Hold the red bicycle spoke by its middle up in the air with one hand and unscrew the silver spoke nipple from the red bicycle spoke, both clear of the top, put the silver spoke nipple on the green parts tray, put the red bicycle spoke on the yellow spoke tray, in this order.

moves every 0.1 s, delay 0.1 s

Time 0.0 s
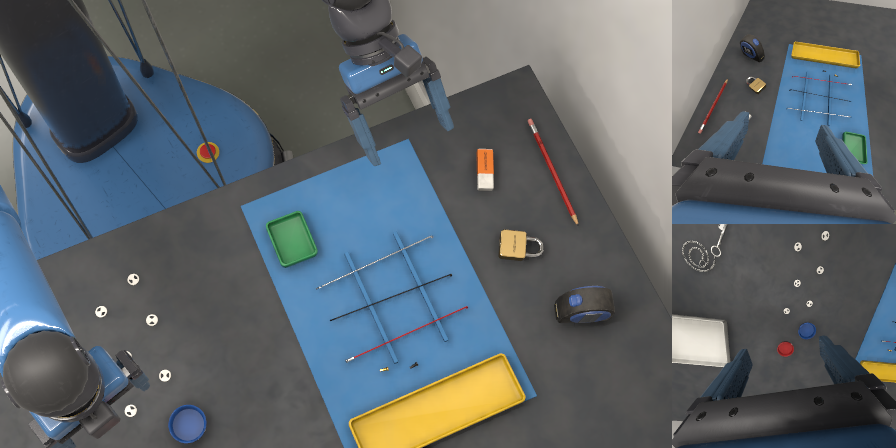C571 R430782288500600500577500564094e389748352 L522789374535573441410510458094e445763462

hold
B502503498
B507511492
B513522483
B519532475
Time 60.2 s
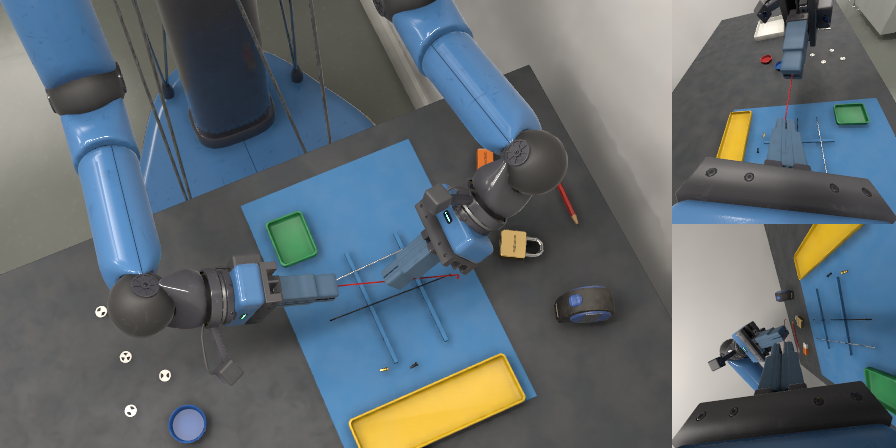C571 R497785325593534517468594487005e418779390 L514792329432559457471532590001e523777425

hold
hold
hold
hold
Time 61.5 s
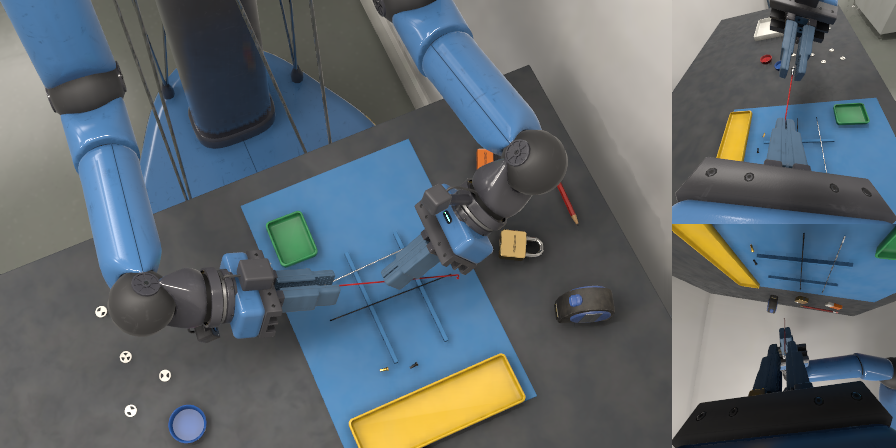C571 R497785325592534516477516596013e418779390 L514792329432559457471532590001e523777425

R500499501554520510500
R499500500554520510500
R499500500554520510500
R500500500554520510500
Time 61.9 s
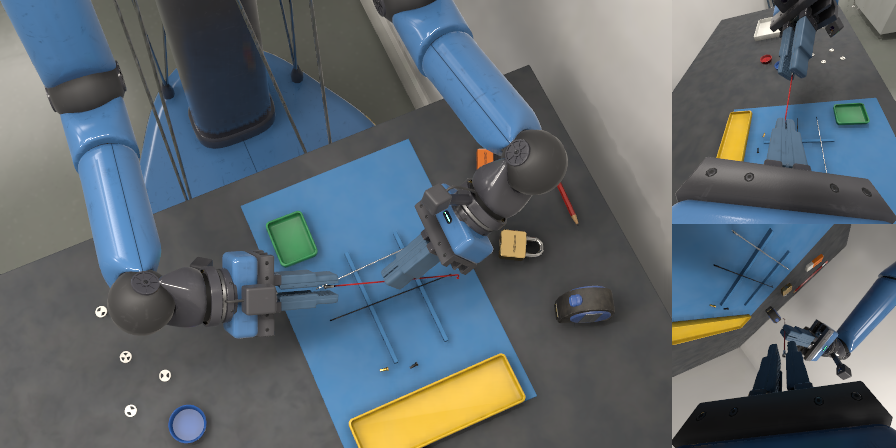C571 R497785325593534516509438578013e418779391 L514792329432559457471532590001e523777425

R500499500554520510500
R500499500554520510500
R500500501554520510500
R500500501555520510500
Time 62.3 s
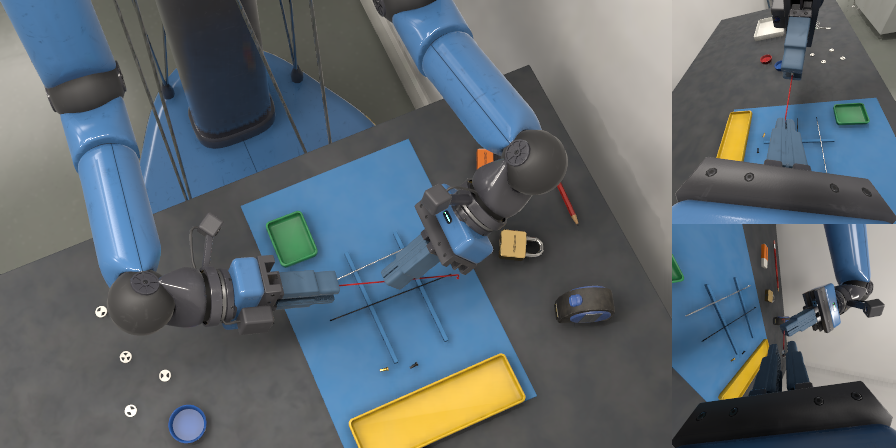C571 R497785325592534516535406501013e418779391 L514792329432559457471532590001e523777425

R500500500554520510500
R500500500554520510500
R500500500554520510500
R499499500554520510500
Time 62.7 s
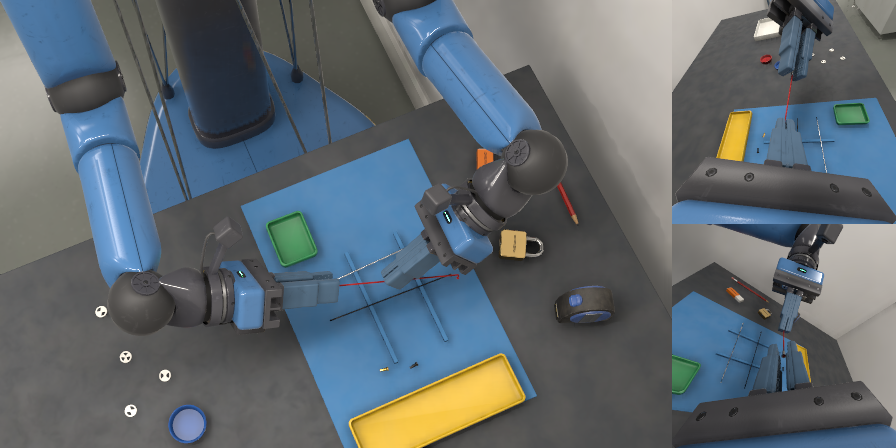C571 R497786325592534517534445423013e418779391 L514792329432559457471532590001e523777425

R499499500554520510500
R500500501554520510500
R500500501554520510500
R500500500554520510500
